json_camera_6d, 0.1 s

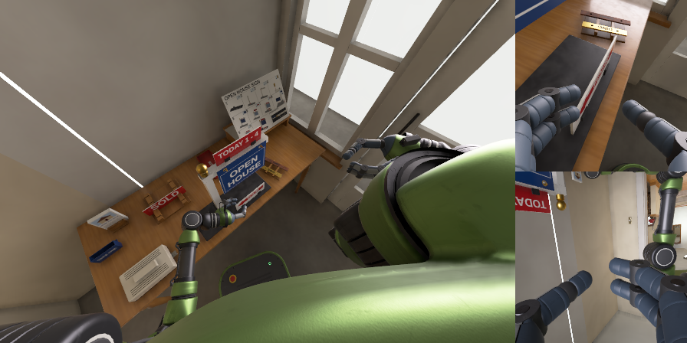R 232 -25 421, -97 22 6, 16 84 -53, 16, tips 0 -17 145, 12 16 146, -12 16 146. L -89 161 822, 46 -27 84, 86 37 -35, 40, tips 0 29 145, 12 -28 147, -12 -28 147. Base. Camera 1620, 0 -53 -85
{"right": {"position": [0.232, -0.025, 0.421], "rotation": [0.161, 0.505, 0.848, 0.157, 0.835, -0.527], "gripper": 0.016, "thumb": [0.000, -0.017, 0.145], "index": [0.012, 0.016, 0.146], "middle": [-0.012, 0.016, 0.146]}, "left": {"position": [-0.089, 0.161, 0.822], "rotation": [0.220, -0.888, -0.403, 0.859, 0.372, -0.351], "gripper": 0.040, "thumb": [0.000, 0.029, 0.145], "index": [0.012, -0.028, 0.147], "middle": [-0.012, -0.028, 0.147]}, "base": [0.000, 0.000, 0.000]}

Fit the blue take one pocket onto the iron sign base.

{"right": {"position": [0.232, -0.025, 0.421], "rotation": [0.161, 0.505, 0.848, 0.156, 0.835, -0.527], "gripper": 0.016, "thumb": [0.000, -0.018, 0.145], "index": [0.012, 0.016, 0.146], "middle": [-0.012, 0.016, 0.146]}, "left": {"position": [-0.119, 0.189, 0.799], "rotation": [0.007, -0.982, -0.186, 0.912, 0.083, -0.403], "gripper": 0.042, "thumb": [0.000, 0.030, 0.145], "index": [0.012, -0.029, 0.147], "middle": [-0.012, -0.029, 0.147]}, "base": [0.000, 0.000, 0.000]}
